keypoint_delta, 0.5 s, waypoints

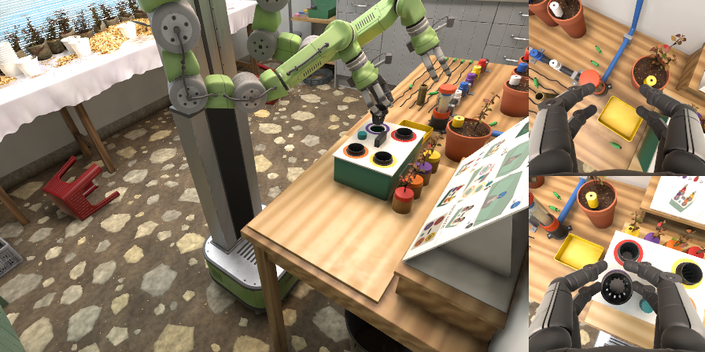R 321 503 919, 54 82 -19, -31 -1 -95, 21, tips 19 -20 145, 18 17 144, -18 29 146, -18 -30 146. L 518 455 1024, 53 84 -13, -23 -1 -97, 61, tips 19 39 147, 18 -39 147, -18 -39 147, -18 39 147. Base. Camera 707, -7 63 77, 99 11 0

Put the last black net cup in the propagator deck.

R499561500501500501502500501t500500499i500500500m500487497r500513497 L500499499501501504499501496t500499500i500500500m500500500r500501500 B500500500
